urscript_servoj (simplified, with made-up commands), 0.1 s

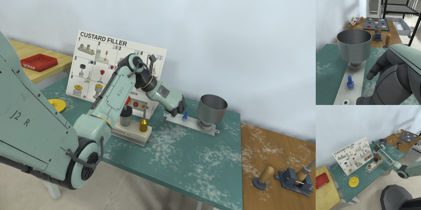R joints -6 15 94 -45 -91 110, 666 -98 104, 52 -11 -85, -20 -98 0, 27, tips 20 24 149, 20 88 150, 8 53 90, -13 48 79. Torso joints 662. Camera 56 -210 545, 78 23 -58, 36 -93 11
servoj([-0.1070, 0.2649, 1.6346, -0.7813, -1.5799, 1.9270])
rq_move(195)
set_thumb([0.020, 0.024, 0.149])
set_index([0.020, 0.088, 0.150])
set_middle([0.008, 0.053, 0.090])
set_ring([-0.013, 0.048, 0.079])
set_torso([0.662])

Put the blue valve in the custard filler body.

servoj([-0.1253, 0.3085, 1.5366, -0.8460, -1.6163, 2.1113])
rq_move(224)
set_thumb([0.020, 0.033, 0.149])
set_index([0.021, 0.077, 0.150])
set_middle([0.008, 0.052, 0.091])
set_ring([-0.013, 0.049, 0.079])
